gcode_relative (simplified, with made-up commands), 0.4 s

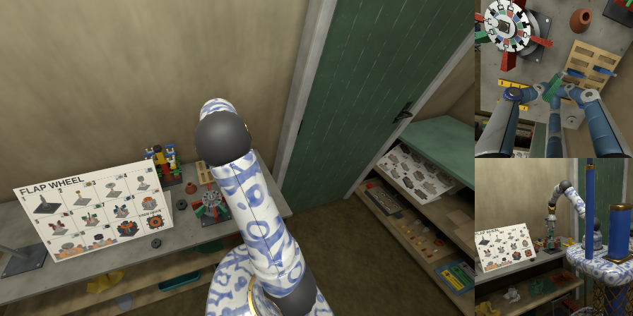R 541 37 158, 1 9 -100, 98 -20 -1, 8, tips 0 -16 146, 7 7 143, -7 7 143. Base. Camera 17 127 747, 67 -21 -72, -30 -96 0

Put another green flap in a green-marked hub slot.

G91 G1 X-61.0 Y9.9 Z7.3 A5.5 B0.9 C35.3 S0.0
M100 (index) -0.3 -1.2 -0.2
M100 (middle) 0.2 -1.3 -0.1
